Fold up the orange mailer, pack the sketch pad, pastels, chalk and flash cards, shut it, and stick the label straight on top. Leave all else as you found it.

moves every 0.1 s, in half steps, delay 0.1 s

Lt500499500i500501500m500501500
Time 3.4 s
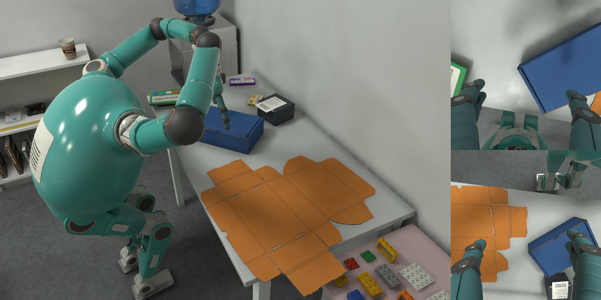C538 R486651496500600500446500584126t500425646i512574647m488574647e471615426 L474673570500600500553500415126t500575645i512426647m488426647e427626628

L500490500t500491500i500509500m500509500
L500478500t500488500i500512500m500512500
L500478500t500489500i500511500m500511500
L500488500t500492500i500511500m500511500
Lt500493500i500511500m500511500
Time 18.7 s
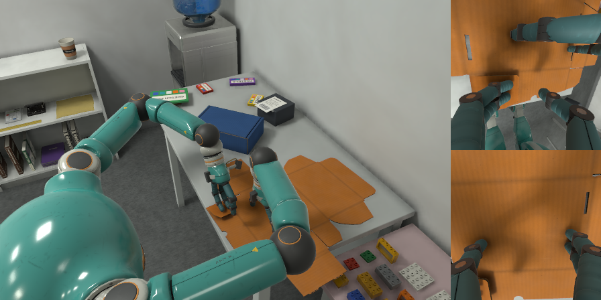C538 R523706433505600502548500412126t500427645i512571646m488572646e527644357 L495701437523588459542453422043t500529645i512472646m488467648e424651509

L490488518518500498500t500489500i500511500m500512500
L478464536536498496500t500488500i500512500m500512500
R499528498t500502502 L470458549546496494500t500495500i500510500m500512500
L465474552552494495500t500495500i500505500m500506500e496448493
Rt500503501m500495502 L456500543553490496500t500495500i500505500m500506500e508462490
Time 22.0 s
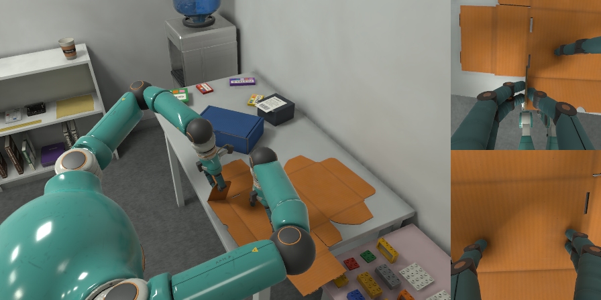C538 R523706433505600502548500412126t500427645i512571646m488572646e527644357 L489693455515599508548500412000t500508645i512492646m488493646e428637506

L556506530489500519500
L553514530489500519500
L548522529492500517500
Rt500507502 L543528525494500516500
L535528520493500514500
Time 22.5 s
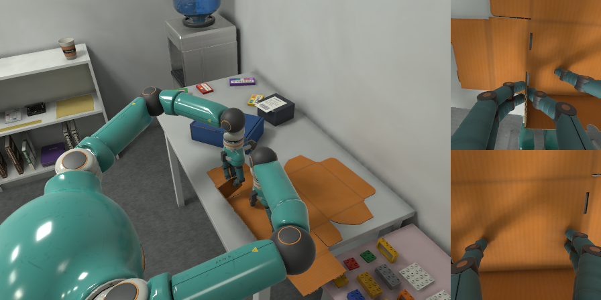C538 R523706433505600502548500412126t500427646i512571646m488572647e527644357 L501696461497600498547500412000t500508645i512492646m488493646e437641501

Rm500490503 L525526517493500512500
L517518511
hold
Rm500489503
hold
L504502502500500500500
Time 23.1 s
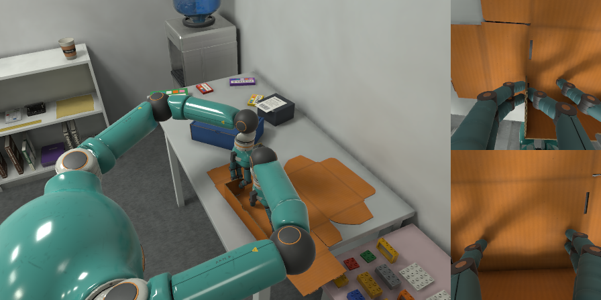C538 R523706433505600502548500412126t500427645i512571646m488572646e527644357 L504699463490599495547500412000t500508645i512492646m488493646e443645498

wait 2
L502504503
Rm500488503 Li500506498m500504498
Rt500508502 Lt500497498i500502499m500502499
Lt500501500i500499500m500499500
Rt500508503m500488504 Lt500502500i500498500m500498500
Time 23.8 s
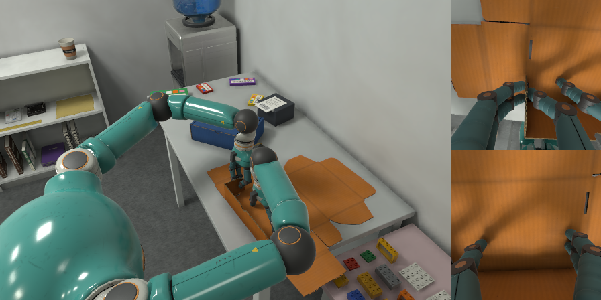C538 R523706433505600502548500412126t500427645i512571646m488572646e527644357 L504699463490599494547500412000t500509645i512492646m488493646e443645498

Lt500503500i500497500m500497500
Lt500504500i500496500m500496500
Rt500509503m500487504 Lt500505500i500495500m500495500
Lt500504500
Lm500497500
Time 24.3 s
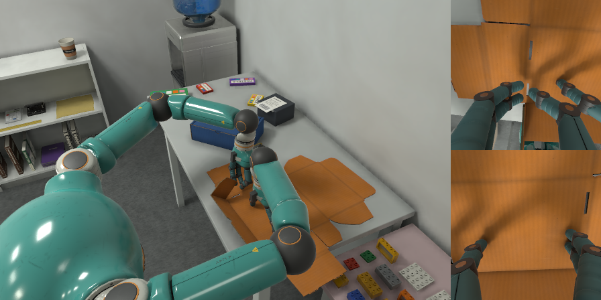C538 R523706433505600502548500412126t500427645i512571646m488572646e527644357 L505700463490599495547500412008t500513645i512488646m488488646e443645499

hold
Rt500509503 L505502504t500503500i500497500m500497500
L533498521499498498500t500511500i500489500m500489500
Rm500486504 L569496543498498497500t500513500i500487500m500487500
L573494564487500487500
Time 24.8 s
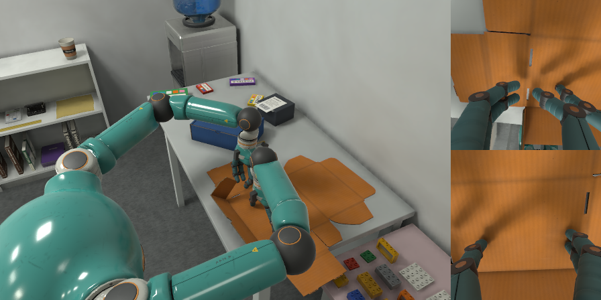C538 R523706433505600503548500412126t500427645i512571646m488572646e527644357 L509699466491599494548499412025t500522645i512480646m488480646e444645498

L556496578473500477500
L538496587466498470500
L533498586465498468500
Rt500510503 L529514577469496470500
L525536563475496476500
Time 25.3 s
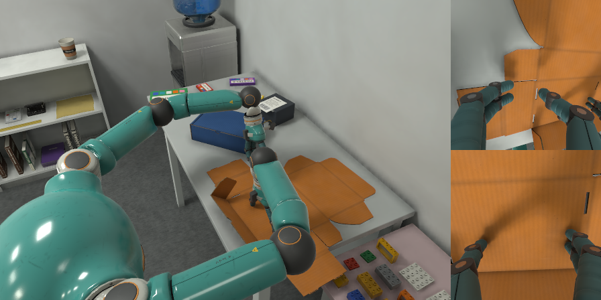C538 R523706433505600502548500412126t500427645i512571646m488572646e527644357 L523698487514594467545465418040t500529645i512472646m488472646e441650500

Rm500485505 L515540538485498484500
L508534512494500494500
L504520502
hold
L501506502
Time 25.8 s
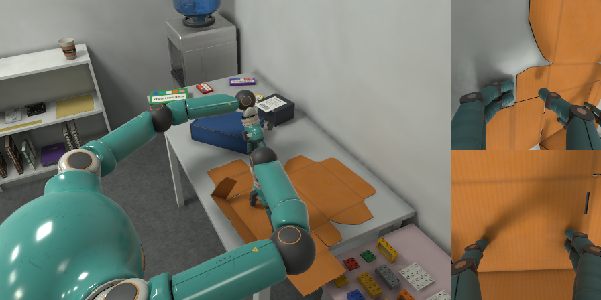C538 R523706433505600502548500412126t500427645i512571646m488572647e527644357 L525705493523588459542453422039t500529645i512473646m488473646e439658502

Rm500484504 Li500499501m500499501
Li500498501m500498501
L504504495
L505502489m500497501
Rm500484504 L506502487i500497500
L507502488
Rt500511504m500483504 L506502491i500498500
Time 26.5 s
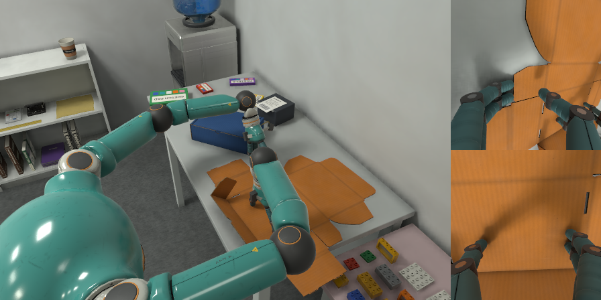C538 R523706433505600502548500412126t500427645i512571646m488572647e527644357 L526705491523588459542453422040t500529645i512472647m488472647e439657502

L507502493
L507496493i500501500
L506488494
L506476494m500502500
L508464490i500504500m500503500
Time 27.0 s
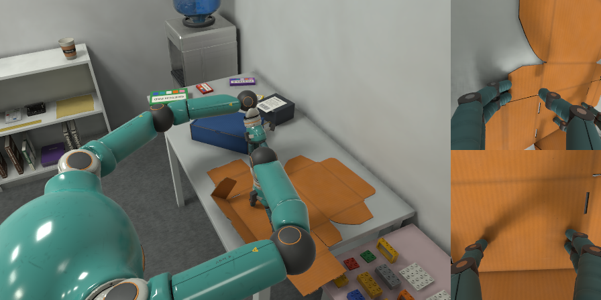C538 R523706433505600502548500412126t500427646i512571646m488572646e527644357 L527703490522589459542453422043t500529645i512469647m488469647e440657501

L512458482m500504499
Rt500510503 L516456473i500506499m500505499
Rm500483505 L520462465i500507499m500507499
L522472461i500507499
L525486457i500507499m500508499
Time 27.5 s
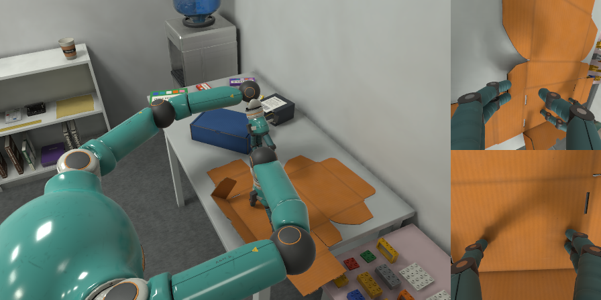C538 R523706433505600503548500412126t500427646i512571646m488572646e527644357 L529692486522589460542454422044t500529645i512469647m488468647e443651499

L527496454i500506499
L529506452
L528516455i500499501
L526522459i500495502m500495502
Rt500510503 L522528464i500492502m500492503
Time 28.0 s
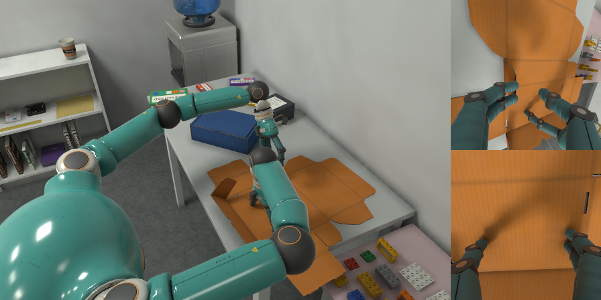C538 R523706433505600502548500412126t500427646i512571646m488571647e527644357 L535688474522588459542453422031t500529645i512481644m488481644e449649494

L521536470i500489503m500490504
Rm500483504 L519542471i500487503m500488504
Rt500510503 L520540472i500493501m500490502
L517538475i500499500
L512536482m500496500
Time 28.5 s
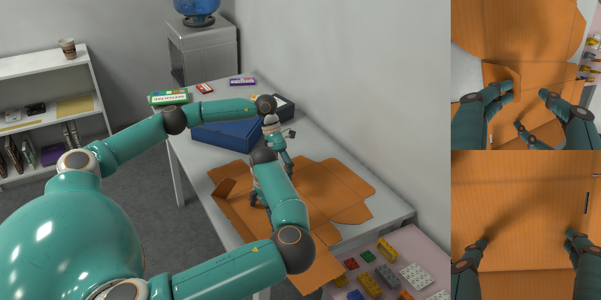C538 R523706433505600502548500412126t500427645i512571646m488571647e527644357 L540696464522588459542453422041t500529645i512471647m488471648e453653490

L508530487
L507524493m500499500
L504516499t500498500i500503500m500502500
L495494515512500504500t500489500i500511500m500512500
L484468534525500510500t500488500i500513500m500512500e496452501
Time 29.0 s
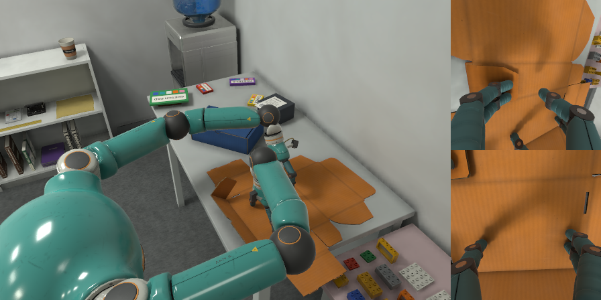C538 R523706433505600502548500412126t500427645i512571646m488571647e527644357 L542702461522588459542453422041t500529645i512472647m488469647e454656488

Rm500483504 L475456550537498512500t500489500i500511500m500513500
L471470558540498514500t500495500m500506500
L489506563542498516500t500495500i500505500m500506500
L512544566542498516500t500498499i500502499m500502499
L517544544529498512500t500494498i500505498m500506498
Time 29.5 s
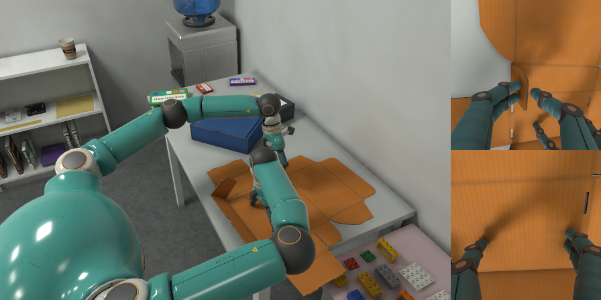C538 R523706433505600502547499412126t500427645i512571646m488571647e527644357 L536696475512599490547486413014t500516645i512485647m488483647e455645487

Lt500495500i500506500m500506500
Lt500497501i500504500m500504500
L501502502t500498501i500504500m500504500
Lt500496500i500505500m500505500
Lt500495500
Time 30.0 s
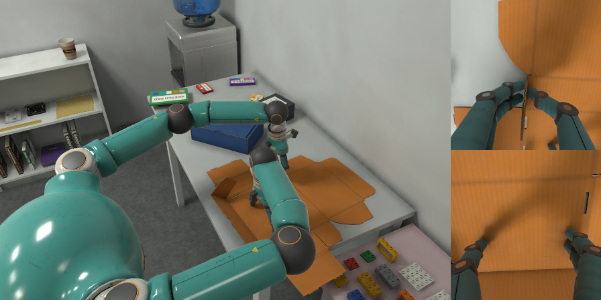C538 R523706433505600502548500412126t500427645i512571646m488571646e527644357 L538701481507600504548500412003t500510645i512491646m488490646e459646482

Lt500501500i500499500m500505500
Rm500484504 Lt500495498i500504498m500503499
Rm500484505 Lt500490495i500508496m500506496
Lt500485493i500511495m500509495
hold
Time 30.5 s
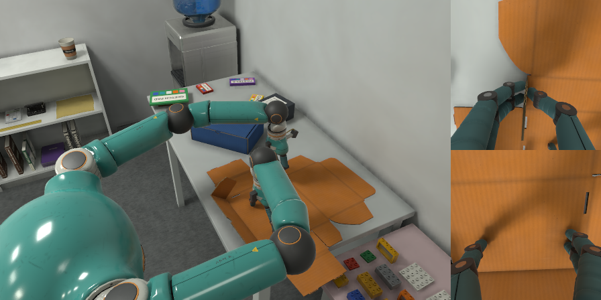C538 R523706433505600502548500412126t500427645i512571646m488571647e527644357 L538701481507600503548500412000t500508645i512493646m488493646e459646482

Li500511495m500510495
hold
Rm500484504
hold
Rt500510504
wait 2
Rt500510503m500485504
L501504502
hold
Rt500509503
hold
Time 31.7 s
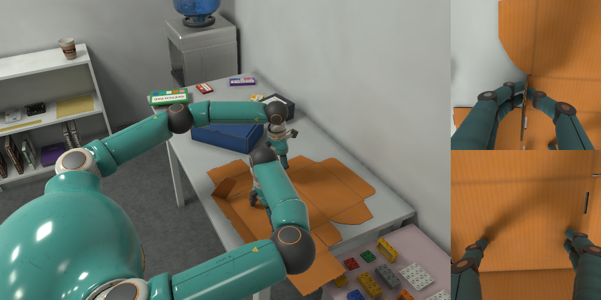C538 R523706433505600502548500412126t500427646i512571646m488571647e527644357 L538701481507600503548500412000t500508645i512493646m488493646e459646482

hold
L494494499
L487484494502500496500
Rm500485503 L477478487506500491500
L469476482507500486500
L461480478508502483500
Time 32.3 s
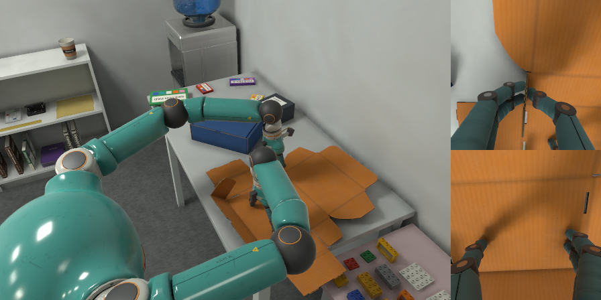C538 R523706433505600502548500412126t500427646i512571646m488571647e527644357 L534698479512599507548500412000t500508645i512493646m488493646e455644487

Rt500509503 L455484475510502482500
Rm500486504 L452494471510500482500
L452504471510500482500
Rt500509502 L455512475509500485500
L461520478506500487500
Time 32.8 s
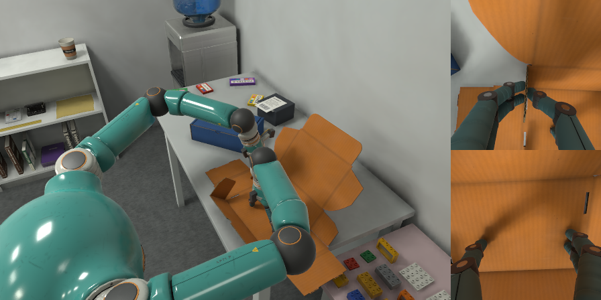C538 R523706433505600502549500413126t500427646i512571646m488571646e527644357 L523694474531594517548500412000t500508645i512493646m488493646e441640499

L469522482505502489500
Rm500486505 L477524487505502489500
Rt500509503 L491534497503502483500
L499544503501504480500
L502540506501504487500
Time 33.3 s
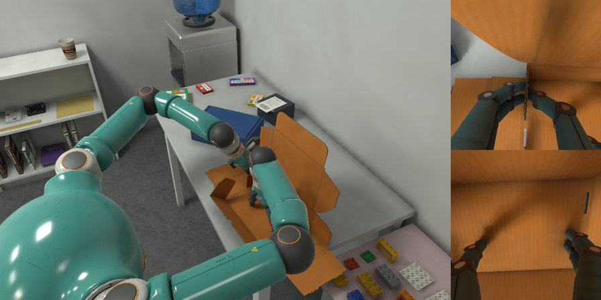C538 R523706433505600502548499413126t500427645i512571646m488571647e526644358 L518698470546586522547498412000t500508645i512493646m488493645e433642504

hold
Rt500509504 L506520506
hold
R502522496t500510502i500495500m500490501 Li500510496m500509497
R500488493t500513500i500487500m500488499
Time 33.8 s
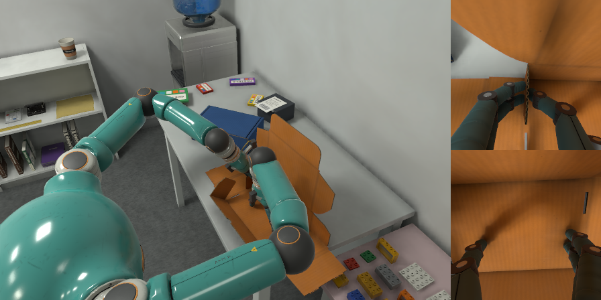C538 R523706433505600502548499413126t500427646i512571646m488571647e526644358 L518700470550584522545496411000t500508645i512493646m488493645e431644505

R495448489i500488500 L506520506500500500500
R491414489499504498500t500509500i500495500m500498499 L505518504502500499500
R480410487t500502501i500496501m500498501 L501516502502500499500
R452444481503510501500t500514502i500485501m500485501 L501516502502500499500
R424480476506516501500t500500499i500499500m500498500 L501516502501500497500
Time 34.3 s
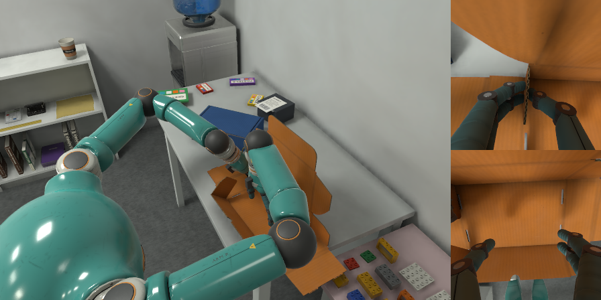C538 R516689429506600502544499410096t500442647i512555647m488556648e526635354 L518701471552582523545496411000t500508645i512493646m488492646e431644506

R410502473507518500500t500501500i500499500m500499500
R408510472508518502500t500494498i500507499m500507499e497484492 L501516502502500499500
R409514474508518502500 L501516502502500499500
R414518475507518503500 L501516502502500499500
R436544482504512502500
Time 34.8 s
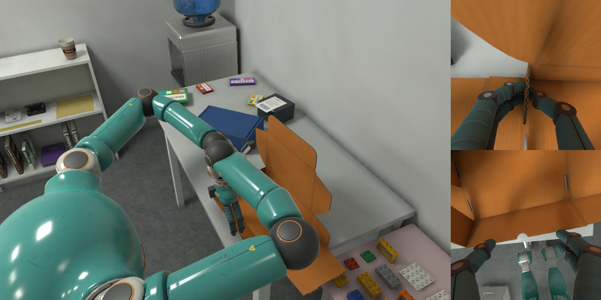C538 R494690422507599508530505405099t500441646i512557647m488557647e526632352 L518701471554581524545496411000t500508645i512493646m488492646e431644506

R466564491502506503500 L501516502501500497500
R499544503501504502500
R523510513 L501516502502500499500
R534488519 L501516502502500499500m500511496
R536480519 L501516502502500499500
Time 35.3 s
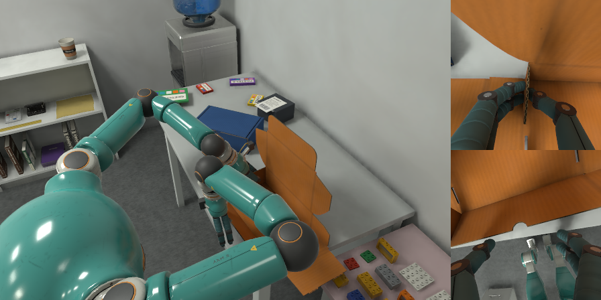C538 R490699422507599509525507403100t500441645i512558647m488558647e526636354 L518701471557578525545496411000t500507645i512493646m488492646e430645506

R539480522 L501516502501498497500
R541484523500500500500
R538492521 L501516502502500499500
R530498516 L499516503502500496500
R519502511 L498520501508500487500e496510505
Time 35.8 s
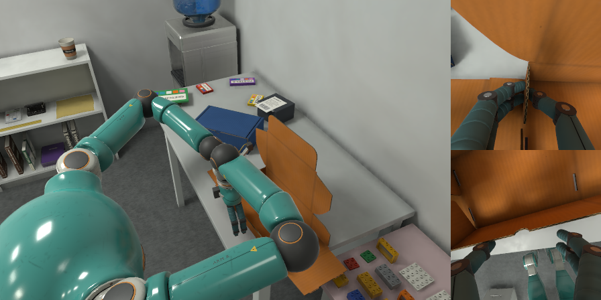C538 R500694427506599509526508404100t500441645i512558647m488558647e526636353 L518701471559576527545497411000t500507645i512493646m488492646e430645506

R512502507e498494501 L497524499513500477500e498520504
L497528499514500474500
L497534499512500478500
Rt500498500 L496538501509500485500
R500502500501500502500t500505500i500496500m500496500 L496536501506500491500
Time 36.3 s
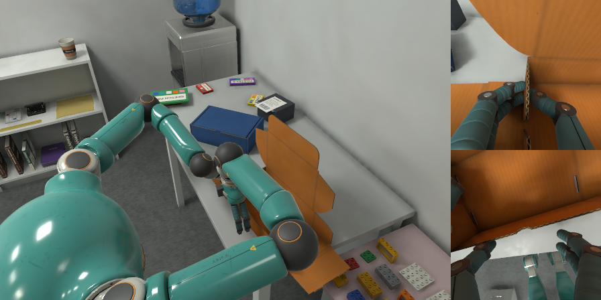C538 R501694428506599509526507404099t500442645i512558647m488558647e526635353 L518703471573558535545497411000t500508645i512493646m488493646e429650507

R487500484508496504500t500508500i500488500m500489500 L498528501502500496500
R480496465515494509500t500510500i500488500m500488500
R502496448524490515500t500502500i500498500m500498500 L498522501
R529498438529486519500t500513500i500492500m500492500
R541498435531484518500t500499500i500498500m500497500
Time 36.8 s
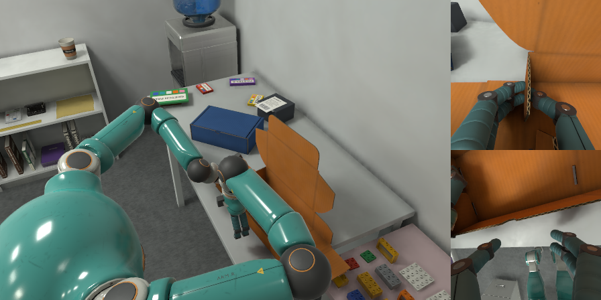C538 R502693418495596527531527409079t500452646i512548647m488548647e530639332 L518705471576555535544497410000t500508645i512493646m488493646e429653507

R544498435531484518500t500499500
R544498435530486521500t500498500i500498500m500497500
R544498435530486521500t500514499i500489499m500489499
R542498436531486518500t500502500i500501500m500501500
R540498440529486515500
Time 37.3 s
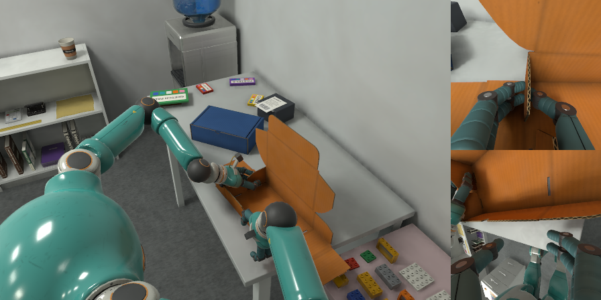C538 R512692402476584549536555424064t500459646i512540646m488540646e525645301 L518705471576555535544497410000t500508645i512493646m488493646e429653507

R526498464518492510500t500494500i500506500
R511500491507496503500
hold
R501502502
R498502504497502499500t500496500i500504500m500504500e502492506
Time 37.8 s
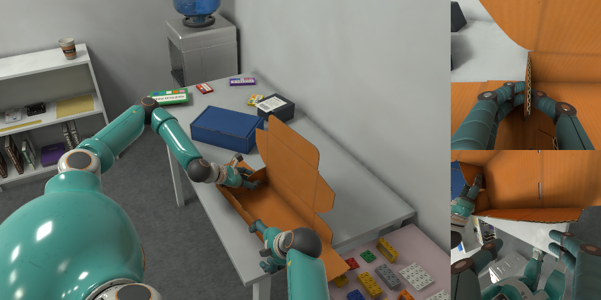C538 R516691395469576557536565433074t500454646i512545646m488545647e519646289 L518705471576555535544497410000t500508645i512493646m488493646e429653507

R483504525486506493500t500492500i500508500m500508500
R470504549474508486500i500507500
R463504560470512484500
R463504560470514484500
R465506559471514481500
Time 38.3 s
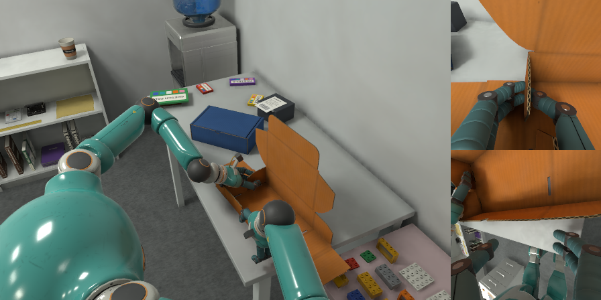C538 R509692405481588544536548420089t500446646i512552646m488553647e525645302 L518705471576555535544497410000t500508645i512493646m488493646e429653507

R465506559471512481500e521472630
R465506559470512484500e509468633
R467506560470514484500t500497500i500503500m500503500
R481506558473514484500t500495500i500505500m500505500
R495506554477510487500i500505500
